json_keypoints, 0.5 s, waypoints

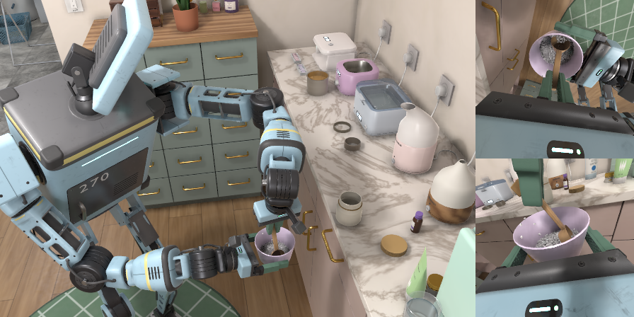R 555 219 857, 43 89 -14, 90 -43 0, 100. L 546 218 933, -24 10 -96, -44 -90 2, 11. Camera 1103 -377 1792, -60 53 -60, 69 72 -6
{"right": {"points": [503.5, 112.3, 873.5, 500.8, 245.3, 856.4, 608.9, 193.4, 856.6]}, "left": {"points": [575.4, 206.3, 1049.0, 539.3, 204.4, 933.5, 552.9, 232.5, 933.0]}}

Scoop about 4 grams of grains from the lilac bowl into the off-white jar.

{"right": {"points": [503.0, 112.3, 875.6, 502.7, 244.2, 858.7, 605.8, 195.0, 859.5]}, "left": {"points": [538.6, 223.5, 1045.6, 528.6, 211.1, 925.8, 540.9, 236.2, 925.4]}}
